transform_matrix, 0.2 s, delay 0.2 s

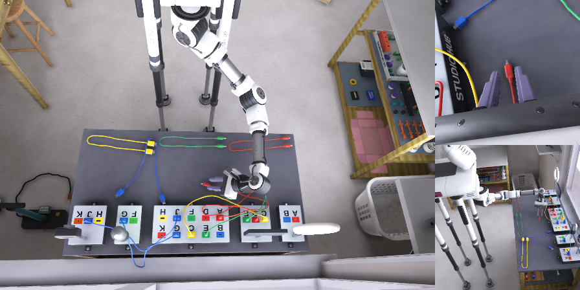R 737 70 817, -22 -71 -67, -95 30 -1, 25. Base. Camera 1049 -52 1980, -38 13 -92, 8 99 10
matrix: -0.208 -0.954 -0.217 0.737 -0.642 0.300 -0.706 0.070 0.738 -0.008 -0.675 0.817; gripper: 0.025
base: 0.000 0.000 0.000

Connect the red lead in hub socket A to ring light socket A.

matrix: -0.197 -0.960 -0.198 0.733 -0.646 0.279 -0.711 0.056 0.738 -0.012 -0.675 0.799
